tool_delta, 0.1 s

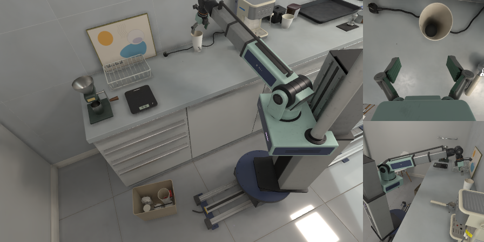R 54 704 1387, -18 94 29, 85 1 52, 96. Base. Camera 1815, -7 76 64, 100 10 0

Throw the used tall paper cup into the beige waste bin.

R543528523498501504500 B500500500
